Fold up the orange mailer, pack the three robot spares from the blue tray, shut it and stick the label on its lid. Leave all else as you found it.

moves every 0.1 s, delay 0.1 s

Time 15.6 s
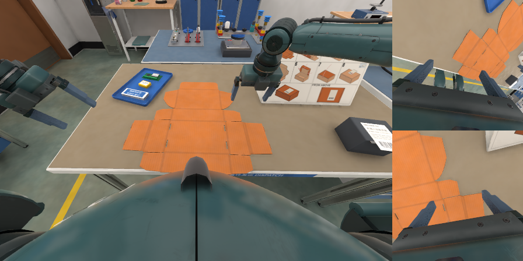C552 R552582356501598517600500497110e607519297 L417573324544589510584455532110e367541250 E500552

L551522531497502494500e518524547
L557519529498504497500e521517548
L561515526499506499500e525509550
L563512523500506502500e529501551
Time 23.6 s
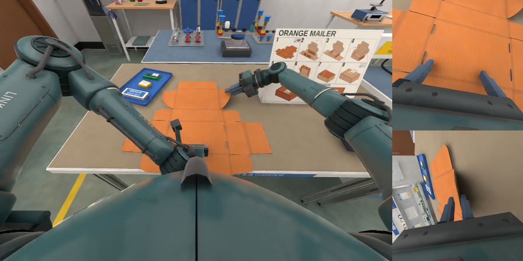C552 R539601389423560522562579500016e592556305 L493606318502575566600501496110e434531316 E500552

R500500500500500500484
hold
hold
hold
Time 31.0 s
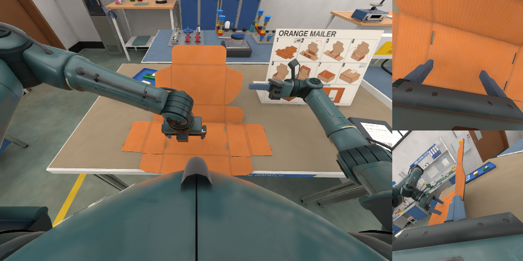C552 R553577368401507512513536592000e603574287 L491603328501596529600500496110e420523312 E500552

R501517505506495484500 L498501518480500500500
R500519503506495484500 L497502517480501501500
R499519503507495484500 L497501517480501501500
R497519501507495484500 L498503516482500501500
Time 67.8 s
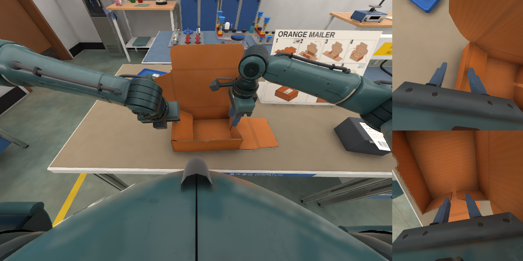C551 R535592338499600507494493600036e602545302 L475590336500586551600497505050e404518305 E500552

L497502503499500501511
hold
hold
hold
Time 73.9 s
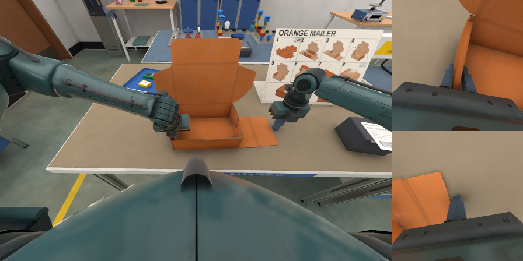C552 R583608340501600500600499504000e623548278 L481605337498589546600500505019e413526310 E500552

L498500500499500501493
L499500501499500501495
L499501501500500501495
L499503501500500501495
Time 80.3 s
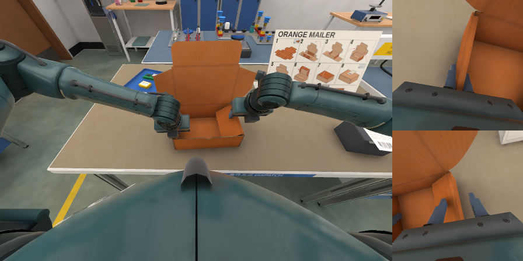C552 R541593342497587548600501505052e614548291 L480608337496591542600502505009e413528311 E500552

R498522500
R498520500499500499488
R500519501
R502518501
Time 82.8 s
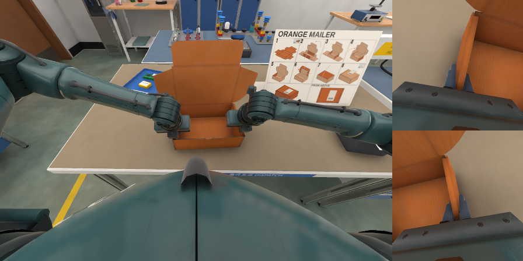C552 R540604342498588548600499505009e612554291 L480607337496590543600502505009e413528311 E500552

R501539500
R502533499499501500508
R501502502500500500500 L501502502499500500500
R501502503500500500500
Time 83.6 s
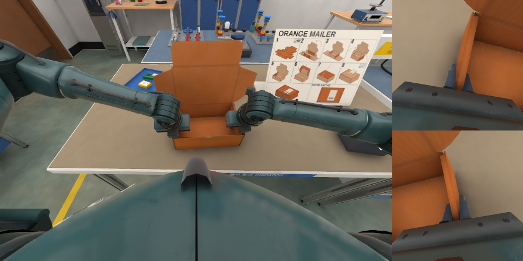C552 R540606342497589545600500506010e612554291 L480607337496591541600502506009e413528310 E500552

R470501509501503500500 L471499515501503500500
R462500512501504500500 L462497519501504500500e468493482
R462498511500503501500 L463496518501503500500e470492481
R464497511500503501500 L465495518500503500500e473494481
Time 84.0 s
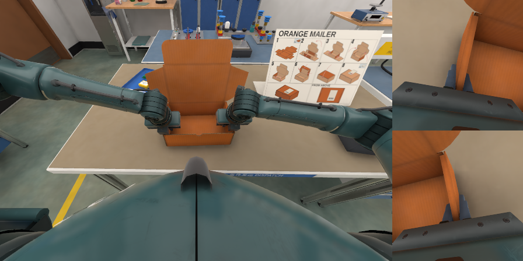C552 R531606345499589546600500502009e603556298 L470607341498591541600502502009e404527305 E500552

R465497510500503500500 L467496517500503500500e474497481
R477497506 L479497511e484498488
R491499502 L493498504
hold
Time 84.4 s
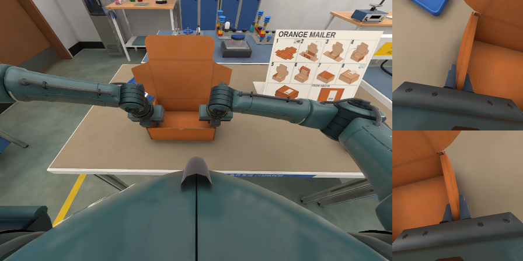C552 R518605349501589546600500498009e590558305 L457607347499591541600502498009e394526298 E500552

hold
B500500499
B501501494
B502503484
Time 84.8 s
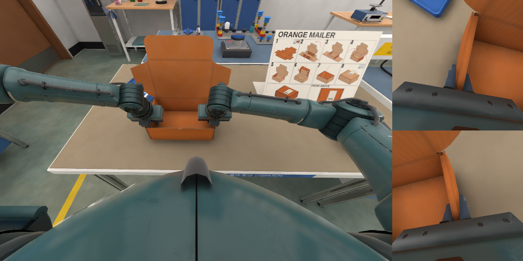C552 R517605349501589546600500498009e589558305 L457607348499591541600502498009e394526298 E500552

B503505471
L501499501 B504508459
B506510449
B507511440
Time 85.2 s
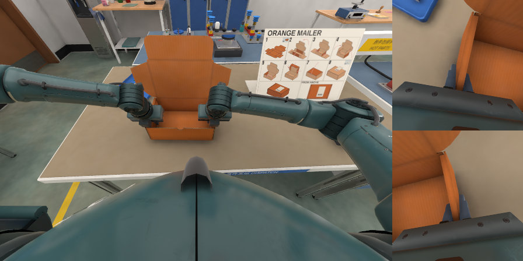C552 R517606349501589546600500498009e589558305 L457607348499591541600503498009e394526298 E500552

B508512433
B508513426
B509514422
B509515420
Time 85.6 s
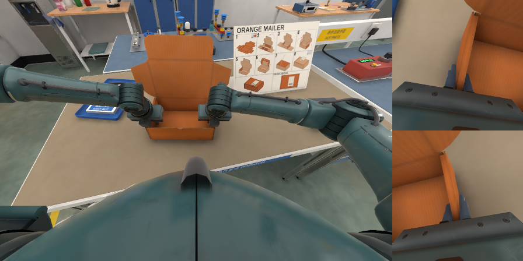C552 R517606349501589546600500498009e589558305 L457607348499591541600503498009e394526298 E500552

B510515419
B509514420
B509514424
B508513430
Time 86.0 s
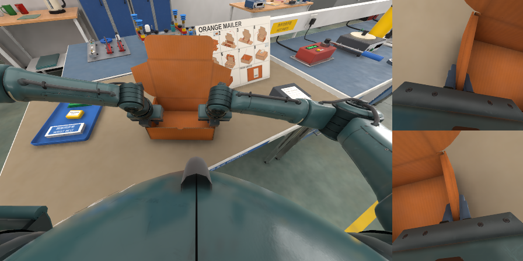C552 R517606349501589546600500498009e590558305 L457607348499591541600503498009e394526298 E500552

B508512436
B506510444
B505508454
B504506466
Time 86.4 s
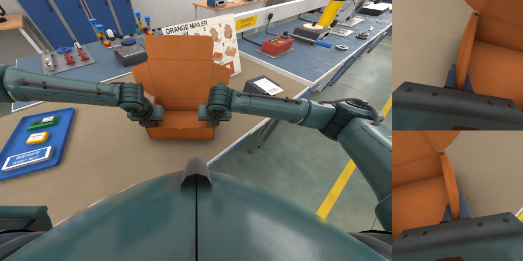C552 R517606349501589546600500498009e589558305 L457607348499591541600503498009e394526298 E500552

B503504478
L501500500 B501502489
hold
hold
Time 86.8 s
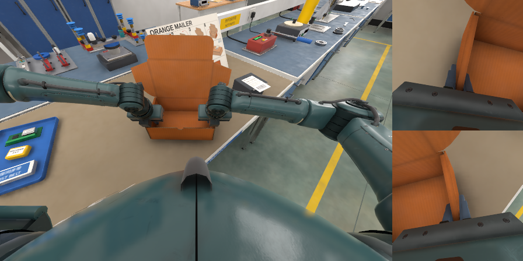C552 R517606349501589546600500498009e589558305 L457607348499591541600503498009e394526298 E500552

hold
hold
R500503500500500500500 L500503500500500500500
R500505500500500500521 L500505500500500500521
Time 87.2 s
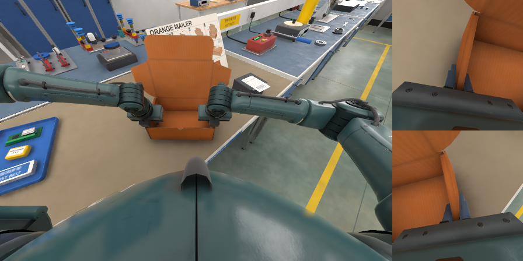C552 R517606349501589546600500498009e589558305 L457607348499591541600502498009e394526298 E500552

R500505500
L500502500
hold
hold
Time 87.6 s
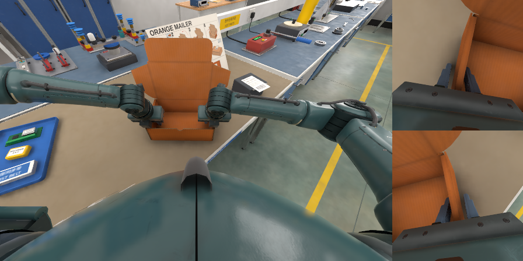C552 R517607349501589546600500498030e589558305 L457608348499591541600502498030e394527299 E500552

hold
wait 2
L500497501504499499482
L500493502507498498480
L500494501505499498500
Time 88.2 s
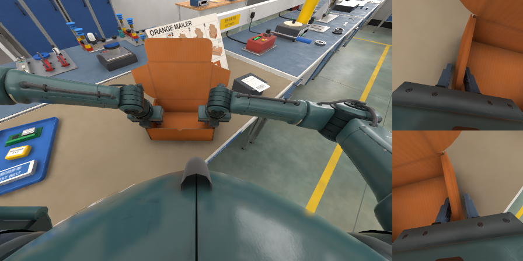C552 R517607349501589546600500498030e589558305 L457607348499590544600501499024e394527298 E500552

L500501501
L499521500
L499537499500500500497
L498537497
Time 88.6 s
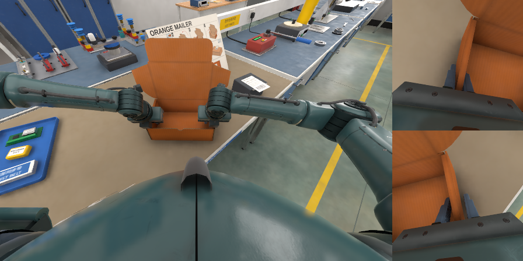C552 R517607349501589546600500498030e589559306 L457608349500588548600500499010e392528298 E500552

hold
R499502503 L499503504500500500500
hold
hold
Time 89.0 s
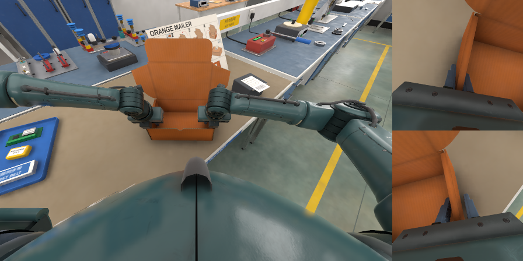C552 R517607349500589546600500498030e589558305 L457608348500590544600501499010e393528298 E500552

hold
hold
R500500501 L500501501503499499521
R500499501 L500500501
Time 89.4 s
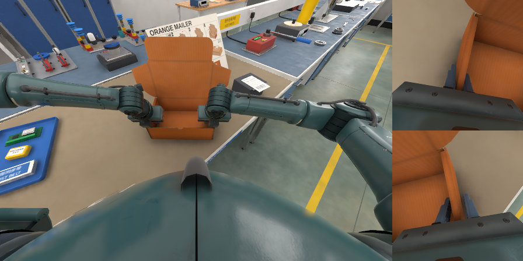C552 R517607349501589546600500498030e589558305 L457608349500589545600501498009e393529298 E500552

hold
R500499500
L499502500501500500500
hold
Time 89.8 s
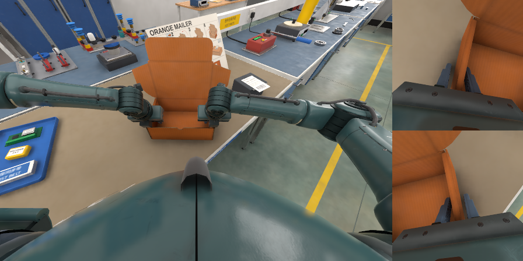C552 R517606349501589546600500498030e589558305 L457607349501588547600500499031e393529297 E500552

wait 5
R500501499
hold
hold
hold
R500498500e500497500 L499500500e501497501
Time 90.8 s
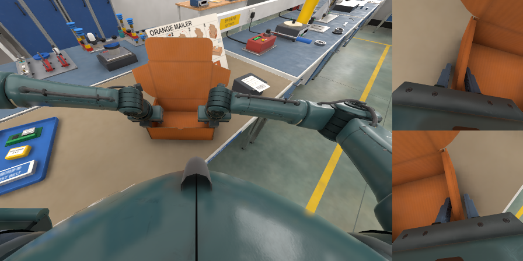C552 R517606349501589546600500498030e589558305 L457607349501588547600500499031e392529297 E500552

R500493501e500492500 L499495500e501491501
R500485501e500485500 L499487500e500485500
R500479500e500480500 L500478500e499480499
R499473499e500476501 L500472500e499476499
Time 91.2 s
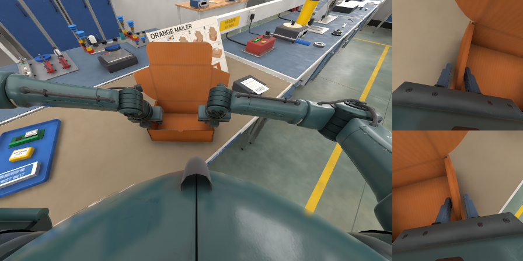C552 R517606349501589546600500498030e589559305 L457608349501588547600500499031e393530297 E500552

R500475500e500477501 L500475500e500477499
R500480500e500481500 L500480500e500481500
R500483500e500482499 L500482500e500482500
R500479500e500479500 L500478500e500479500
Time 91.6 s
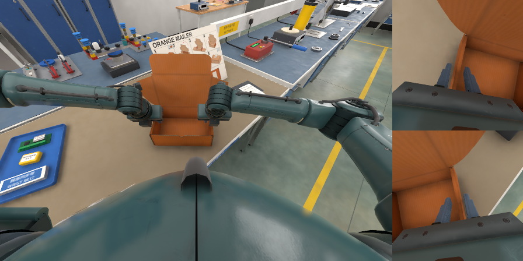C552 R517605349501589546600500498030e589559305 L457606349501588547600500499031e392529297 E500552

R500480500e500479500 L500479500e501479500
R500481500e500480500 L500481500e501480501
R500480500e500480500 L500480500e501480501
R500479500e500479500 L500480500e500480500
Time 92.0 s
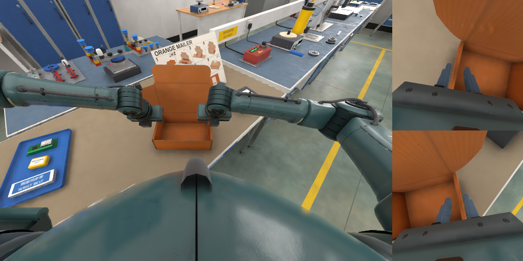C552 R517605349501589546600500498030e589559305 L457606349501588547600500499031e392529297 E500552

R500483500e500481499 L500483500e501481501
R500491500e500487499 L500491500e502487502
Le501495501
R500501500
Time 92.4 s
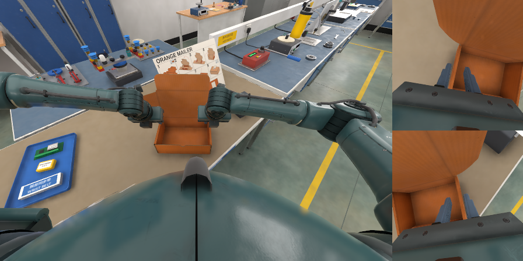C552 R517607349501589546600500498030e589559305 L457608349501588547600500499031e393529298 E500552

hold
hold
R501498500499499500510 L497499499500501501540
R506496498498492498500 L479497496498505502540
R511493497497485496500 L459494492496510502540
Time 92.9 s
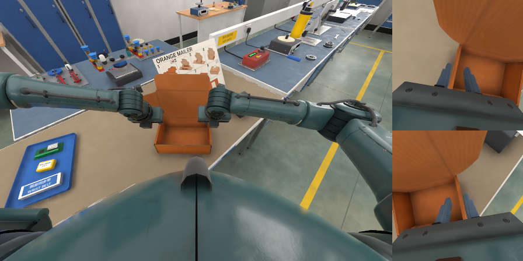C552 R517607349501589546600500499030e589558305 L457608349500588547600500498032e392529297 E500552

R514492496496481496500 L449492489495513503533
R514492496495481496500 L448492488495514503500e468494456
R515492496495481496500 L449493489495514504500e471500455
R515492495495481495500 L448493489495513504500e474508454
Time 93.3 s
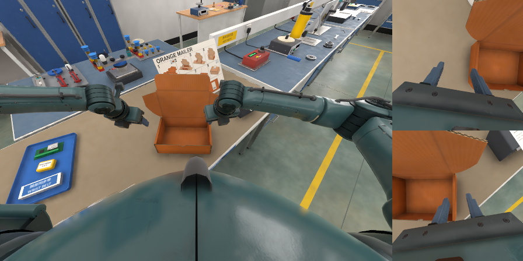C552 R522604347495592540597495523040e596554303 L437605345504591541598504482068e379526282 E500552

R514491495495481495500 L448494487495514504500e479509456
R514492495495481495500 L448497484495514504500
R515492496496481496500 L450501480495514504500
R515493496496481496500 L451505476495514504500
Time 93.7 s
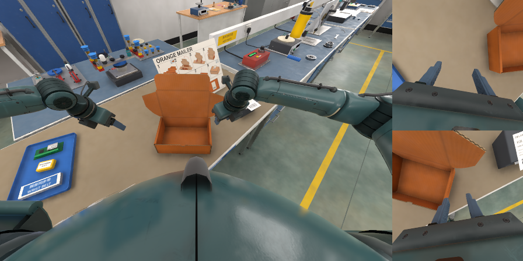C552 R528600345492595531587491549040e602549300 L416603339507594533593506463074e370530263 E500552

R514492496495481495500 L454508473495515504500
R514492496495481495500 L456512470495514505500
R514492496495480495500 L457514469494514505500
R515492496495481495500e506489497 L457514469494514504500
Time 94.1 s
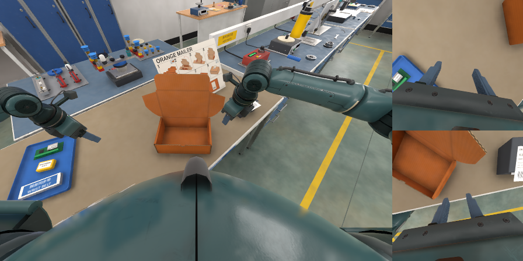C552 R534597343490597522569490572040e607546298 L396606328508597524583507445074e366535246 E500552

R515492496496481495500 L457513469495514504500
R515492496496481495500 L457514468495514504500
R515492496495481495500 L457514468495514504500e503510476
R514492496495481496500 L457514468495514504500e503509478
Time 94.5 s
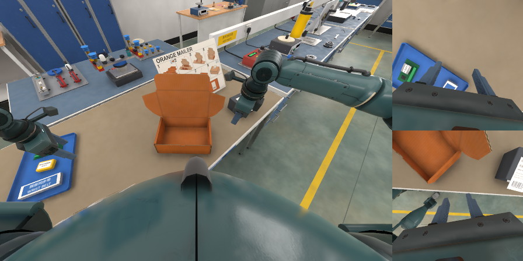C552 R541594342492599513546492588040e609542296 L378612314506599514570506429074e366538234 E500552

R514492495495481496500 L457514468495514504500
R515493495495481495500 L456514467494514505500
R515492496496481495500 L456513468495514505500
R514493497496482496500 L459513470495512504500
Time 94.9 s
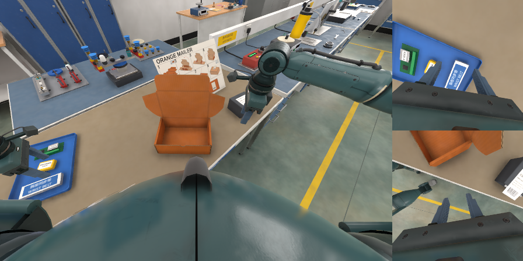C552 R547591340496600504520497598040e610540295 L360618300503600505554503416074e367542226 E500552

R509495498497488497500 L474508481497508503500
hold
hold
hold
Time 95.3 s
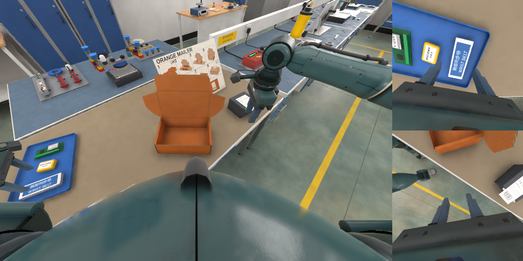C552 R551589339500600500502500600040e611539295 L349622292500600500543500410074e368542223 E500552

L500500501
hold
L501511499500500500497
L503531496499499499500
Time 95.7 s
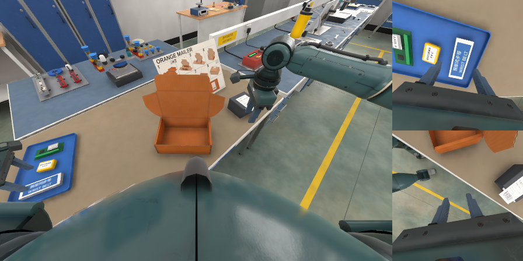C552 R550589339500600500502500600040e611539295 L349622292500600501543501410074e368542223 E500552

L504541494499499499497e495491520
L502537497e496490522
L501525499500500500497e498495517
Le499498508
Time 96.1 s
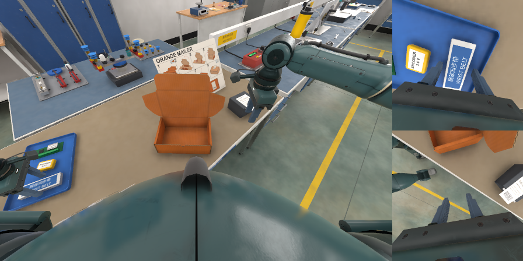C552 R550588339500600500502500600040e611538295 L350636290500600499544499410066e366538230 E500552

L500502500
hold
L501500500500500500497
hold
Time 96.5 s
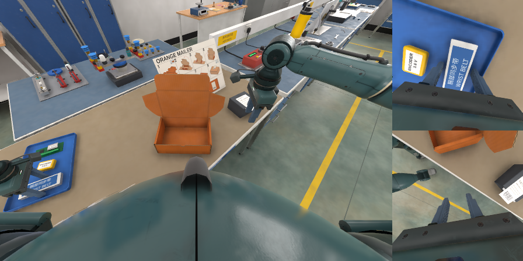C552 R550589339500600500502500600040e611538295 L350638290500600500544499410063e366538232 E500552

L500500500500500500497
hold
L500500500500500500497
hold
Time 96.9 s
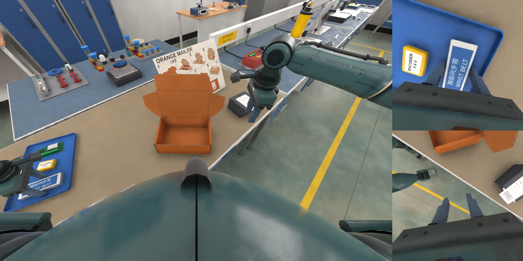C552 R550589339500600500502500600040e611538295 L350638290500600500544499410057e366538232 E500552

L500500500500500500497
hold
L500500500500500500497
hold
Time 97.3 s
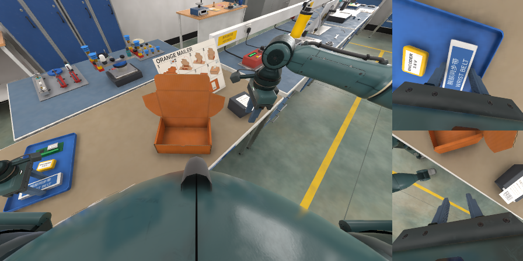C552 R550589339500600500502500600040e611538295 L350638290500600500544499410051e366538232 E500552

L500500500500500500497
hold
L500500500500500500497
hold
L500500500500500500497
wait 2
L502477501500500500497
L506456502
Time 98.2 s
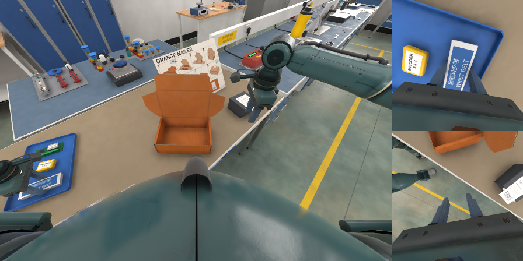C552 R550589339500600500502500600040e611538295 L350637290500600499544499410049e366538232 E500552

R500500499 L517450506500496500500
L529457511500492500500
L538464516500489500500
L543471517500489500500
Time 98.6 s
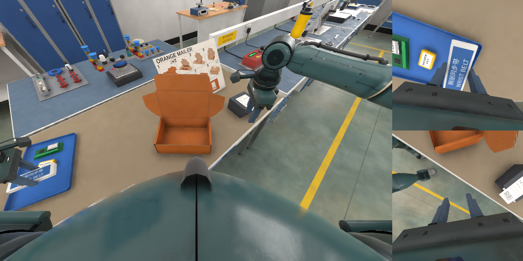C552 R550589339500600500503500600040e611538295 L359618294500600500551500414049e367538224 E500552

L546480518499489500500
L549489520499489499500
L551496521499489499500
L551499521500490499500
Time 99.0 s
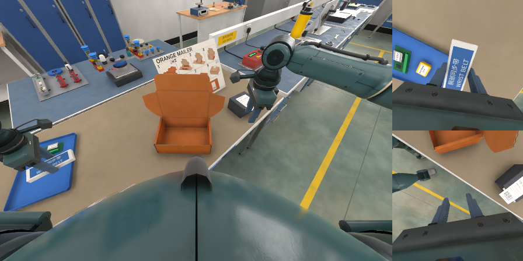C552 R550589339500600500502500600040e611538295 L378611302500600500564500423049e366537229 E500552

L551500520500490499500
L551500520500489499500
L551500521500489500500
Re500500501 L551499521500489500500e507495548
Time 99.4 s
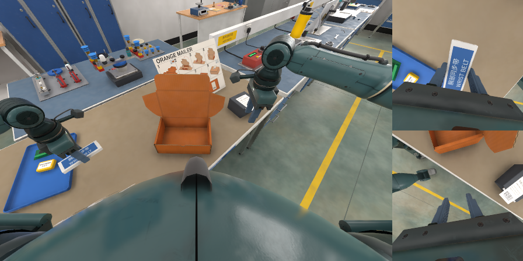C552 R550589339500600500502500600040e611538295 L400611311500600500575500433049e366536244 E500552

L551499521499489499500
L550499521500489499500
L551501520500489500500
L550500520500489500500
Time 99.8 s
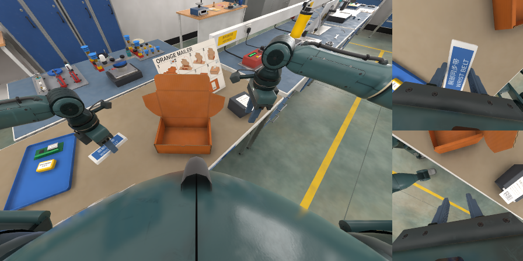C552 R550589339500600500502500600040e611538295 L421611320500600500584500446049e370534265 E500552

L551500520500489499500e526497547
L551501520500489499500e529497545
L551501519500489500500e535499545
L551502518499490500500
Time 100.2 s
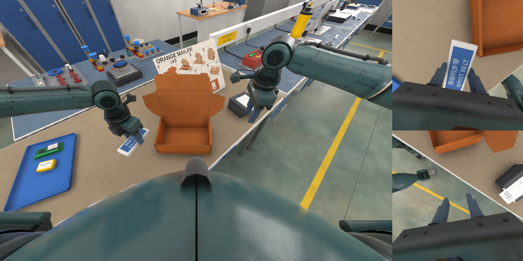C552 R550589339500600500502500600040e611538295 L442611329500600500592500460049e381533286 E500552

L552502518500490499500
L552502519500489499500
L551502518500489500500
L551502518500490500500e546502528
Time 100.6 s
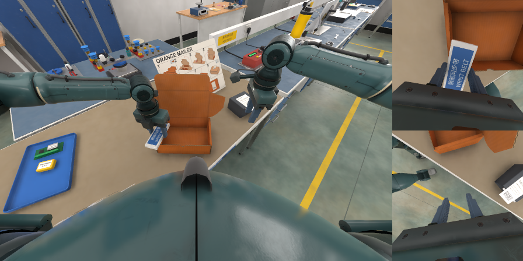C552 R550588339500600500502500600040e611538295 L464612337500600500597500475049e398535302 E500552

L552502518500490500500
L552502519500489499500
L552504518500489499500
L550508517501490500500
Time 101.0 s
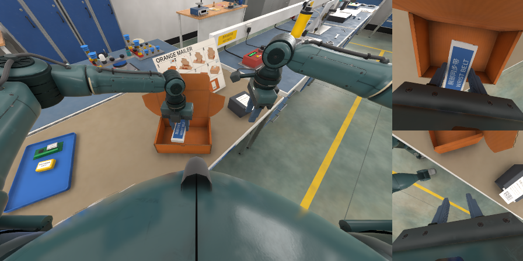C552 R550588339500600500502500600040e611538295 L486613344500600499599500490049e418536312 E500552

L542520513501493500500
L531534509e537519503
L517544505
L506545503
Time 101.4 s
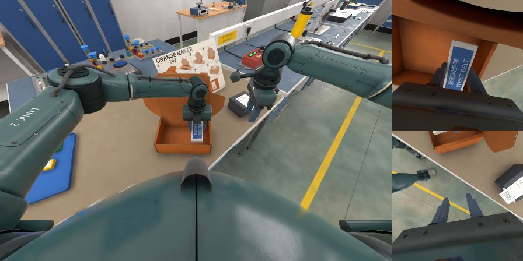C552 R550588339500600500503500600040e611538295 L502623349500600500600500498049e437543316 E500552

L499539501
L498528500500500500510
L499514500
L500505500
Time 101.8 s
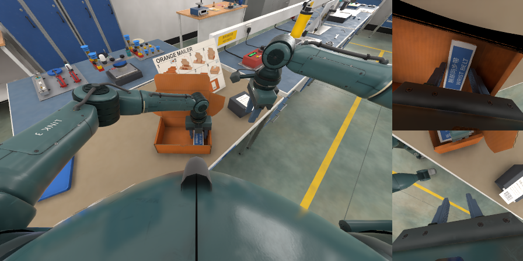C552 R550588339500600500502500600040e611538295 L503637349500600500600500498059e442553314 E500552

hold
L500497500
L499479499
L499460498e489475505
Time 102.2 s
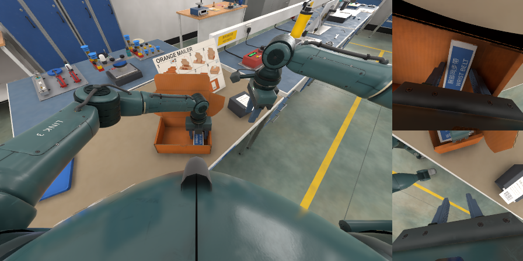C552 R550588339500600500502500600040e611538295 L503637349500600500600500498059e443553314 E500552

L499450498e488469505
L496452497500499500517e486472503
L478468496500493501500e473479499
L457485496500486501500e461486496
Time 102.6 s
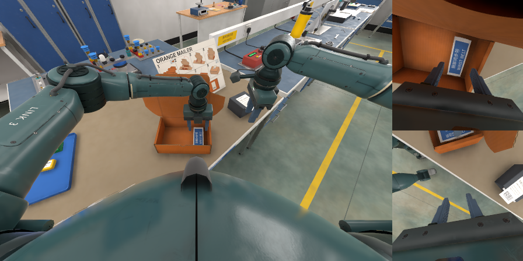C552 R550588339500600500502500600040e611538295 L501617348500600501600500500067e437543316 E500552

L446495496501482501500
L444497496501482502500
L445496496501482502500
L446496495500482502500
